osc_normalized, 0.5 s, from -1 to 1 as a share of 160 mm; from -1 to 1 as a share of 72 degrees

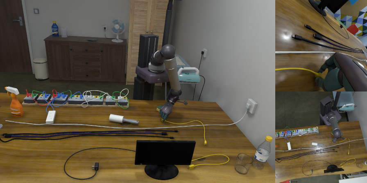R 384 -102 768, -14 -7 -99, 45 -89 -1, 4, tips 15 33 124, 16 60 126, 7 46 63, -10 43 56, -22 42 50. Base. Camera 1424 -1006 1647, -77 47 -43, 49 87 7

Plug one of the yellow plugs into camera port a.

[0.000, 0.000, 0.000, 0.000, 0.000, 0.000, 0.74, -0.001, -0.024, -0.001, -0.002, 0.030, -0.001, -0.003, -0.012, 0.047, 0.001, -0.017, 0.049, 0.000, -0.015, 0.049, 0.000, 0.000, 0.000]
